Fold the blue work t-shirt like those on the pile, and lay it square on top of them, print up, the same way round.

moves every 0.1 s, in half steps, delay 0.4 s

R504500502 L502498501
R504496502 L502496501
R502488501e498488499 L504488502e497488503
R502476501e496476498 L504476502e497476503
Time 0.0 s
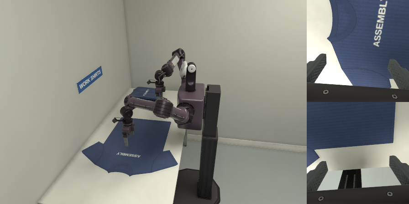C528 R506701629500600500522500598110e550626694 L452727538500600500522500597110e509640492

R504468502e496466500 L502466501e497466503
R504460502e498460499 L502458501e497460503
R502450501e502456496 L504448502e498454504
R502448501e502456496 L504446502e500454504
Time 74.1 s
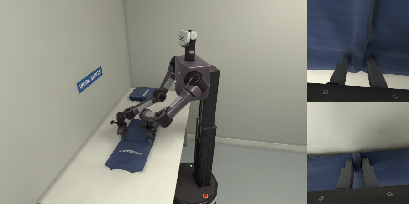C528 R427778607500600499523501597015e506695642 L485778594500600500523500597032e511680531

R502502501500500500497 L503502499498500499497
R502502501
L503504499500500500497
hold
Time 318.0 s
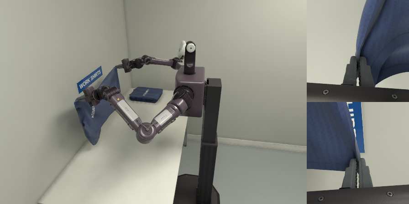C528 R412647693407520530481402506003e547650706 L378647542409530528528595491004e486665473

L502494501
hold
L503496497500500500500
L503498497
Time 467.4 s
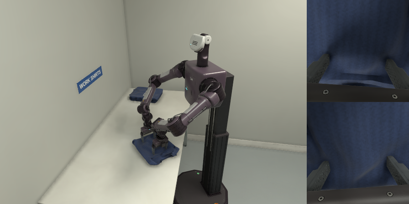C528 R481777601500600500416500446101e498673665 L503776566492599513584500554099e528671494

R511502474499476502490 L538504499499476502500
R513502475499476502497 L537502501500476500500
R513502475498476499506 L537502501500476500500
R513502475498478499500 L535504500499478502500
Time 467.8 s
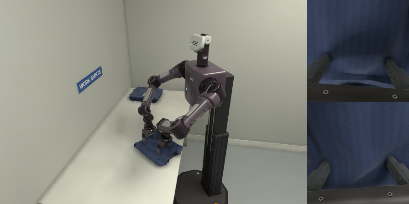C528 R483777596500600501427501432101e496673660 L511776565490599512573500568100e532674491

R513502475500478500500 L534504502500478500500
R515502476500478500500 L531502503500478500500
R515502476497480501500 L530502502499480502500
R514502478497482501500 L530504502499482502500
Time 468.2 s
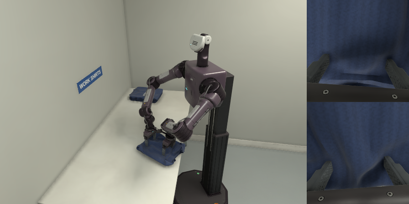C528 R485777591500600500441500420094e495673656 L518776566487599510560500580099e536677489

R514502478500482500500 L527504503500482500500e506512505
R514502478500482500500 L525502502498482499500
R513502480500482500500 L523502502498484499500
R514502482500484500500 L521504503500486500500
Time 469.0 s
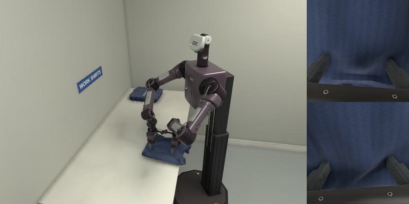C528 R490777582500600501466500406100e493673647 L529776567484599506534500594099e541683490

R508502492
hold
hold
hold
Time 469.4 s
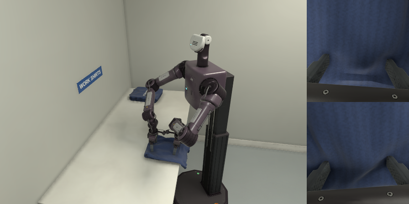C528 R492777579500600501475501403100e493673644 L532776568483598504525500597099e543686490

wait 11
R504482502 L502482496
R505460504 L502462495e497494497
R503444508 L501446494e495490498
R503438508 L498438495e492490499
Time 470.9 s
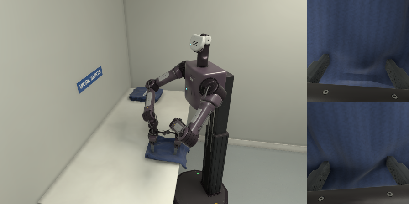C528 R492777578500600501477501403100e493673643 L533776568483598505523499597099e544686490

R503442508 L500442496e488490501
R504454506 L500454496e481484504
R503474503 L500474496e482486505
R502490501 L501492498e492494503
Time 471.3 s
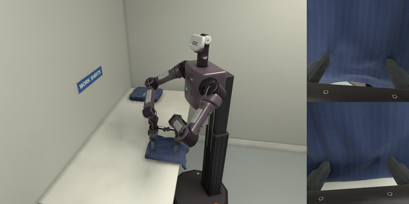C528 R493767579500600500477500403100e491670646 L533767567483598504523500597100e544685489

hold
hold
hold
B496502498
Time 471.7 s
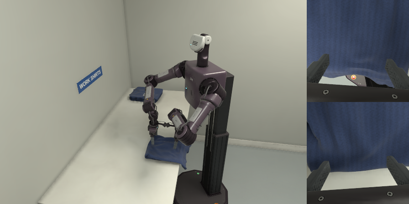C528 R493760580500600500477500403100e490666649 L533760566483598504523500597100e541683489

B489506493
B482511487
B475515483
B467519479
L505498498 B461523475
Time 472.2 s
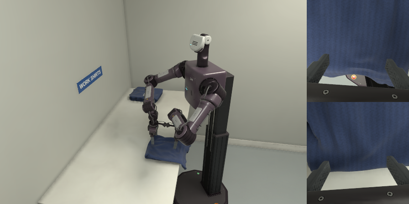C528 R493760580500600500477500403100e491666649 L533760566483599504523500597100e541683489

B456526471
R501500498 B451529467
B448532464
B445534462
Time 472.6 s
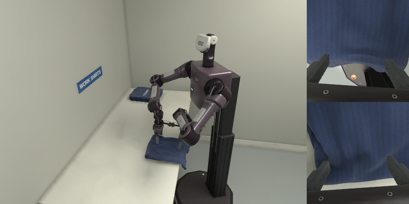C528 R505759581500600500472500404100e506666650 L544760565484599505528500596100e548683489

B443535462
B442536461
B442536460
B442536460
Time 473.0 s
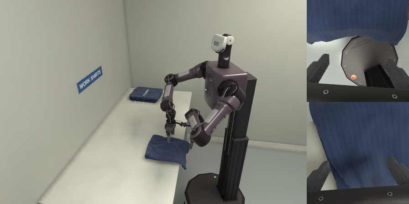C528 R528760582500600500463500407100e536666651 L566760563484599506537500593100e562683486

B444534462
B446532464
B450530466
B454528469
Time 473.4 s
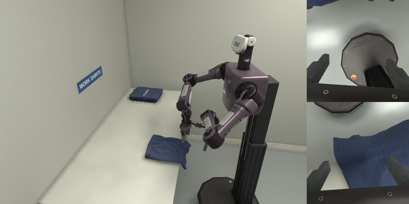C528 R557760580500600500452500412100e572666647 L591759556485598508548500588100e578683480

B459525473
B465521477
B472517481
B479512485
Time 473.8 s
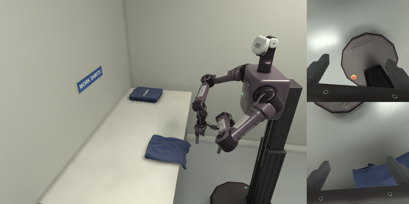C528 R583759574500600500442500418100e606666639 L614759547486598510558500582100e593683473

B486508490
B493504496
hold
hold
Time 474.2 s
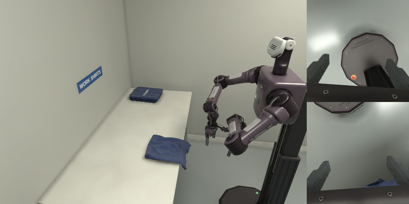C528 R599759569500600500436500423100e627666632 L629759539487598511563500577100e602683467

hold
hold
hold
hold
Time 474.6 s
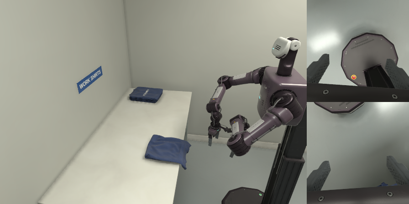C528 R603760568500600500435500424100e632666630 L632759537487598511565500576100e604683466

hold
hold
R493504506499506502505 L486500498498508499505
R487510514500510504500 L469502497498514499500
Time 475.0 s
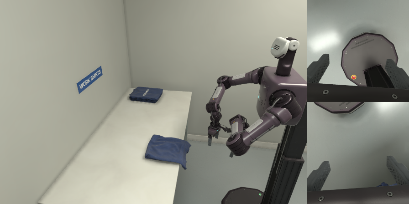C528 R603760568500600500435500424100e632666631 L632759537487598511565500576100e604683466

R484514517500514504500 L460504495497518501500
R479516517500516504500 L459504495497520501500
R478516519499516506500 L454504495496522498500
R478516521499518506500 L450506493496524498500
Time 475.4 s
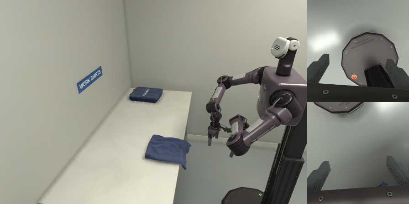C528 R602760568500600500434500425100e632666631 L631760537487599511567500574100e604682465

R477518523499518506500 L448508494496526500500
R475518522500520509500 L448506494496526500500
R475518522500522509500 L446506493494528499500e486474498
R478520521499522508500 L446508493494530499500e486476502
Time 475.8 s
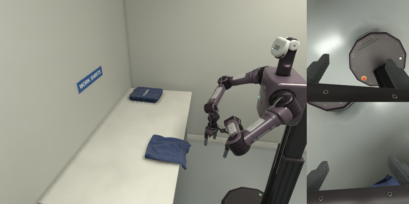C528 R598764572496600500426497433105e634668632 L621761536489599510577502564100e602678461

R478520519499522508500 L446510493496530500500e488480503
R479518517500524509500 L446510493496532500500
R484516512500524509500 L449510492494532499500
R488516508500524511500 L450510493494534499500
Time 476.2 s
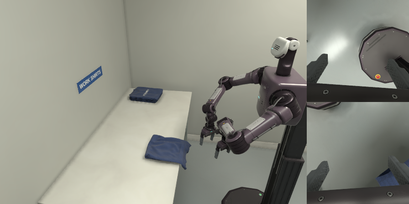C528 R592768577491600501416493445105e636669633 L609763535492599509589503546105e599673459

R487514505498520514500 L454512495494534499500
R488514503497514521500 L459512495494534499500
R490514502498512525500 L463512494494536499500
R491512500497512527500 L468512494495534502500
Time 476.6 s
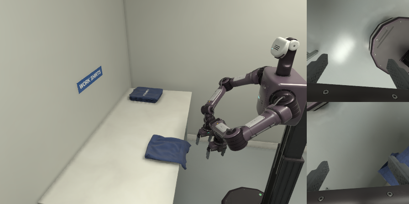C528 R587772581485599503409488461105e638672634 L597765534494600506597504523105e597669460

R490512502497510527500 L469514495497524512500
R491512500497510527500 L470514498501516522500
R491510500497512527500 L473514497504508530500
R492508499495512526500 L471512496507502534500e503500488
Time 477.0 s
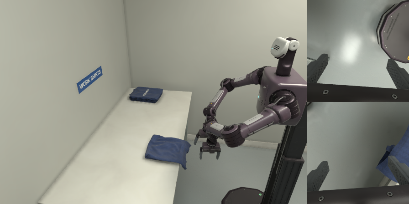C528 R584776582472596504407474474105e642674636 L587768533497600502600503496105e595666464

R491510500495510526500 L472514499508502536500
R493510501498510525500 L471514500508502536500
R493508501498512525500 L476514500507502534500
R493506501498512525500 L477512498507500534500
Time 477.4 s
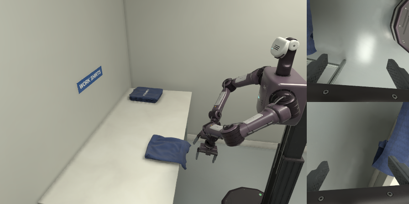C528 R581779582454588505412455483105e646676638 L580772532482598503597518483105e595666464

R493504501498510525500 L479512497509500535500
R494504499496510524500e484512473 L481512498507502534500
R496504500497510523500 L482510501508502532500
R495502502498510523500 L484510502508502532500
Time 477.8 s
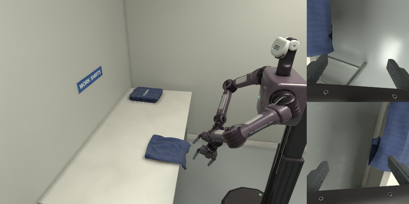C528 R579781583438578508421439491105e647678637 L573775532457590509588543483105e596667462

R496500500497508523500e500528470 L487510501507502529500e502516540
R498500499497508521500e510534472 L491510500506502527500e508526536
R500500500498510519500e514536473 L494510499506502527500e510530537
R500498500498508519500e517536472 L494508499506502527500e516536533
